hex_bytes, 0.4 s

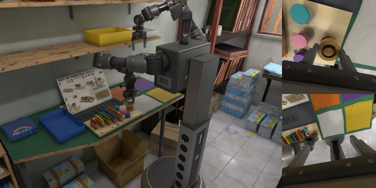R -5 405 1591, 0 100 0, 72 0 69, 110. L -70 807 1410, 0 100 0, 71 0 70, 57. Base. Camera 895, 1 46 89, 100 -2 0

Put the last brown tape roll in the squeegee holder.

8008008008008008000007FE7FF880800800800883800800800
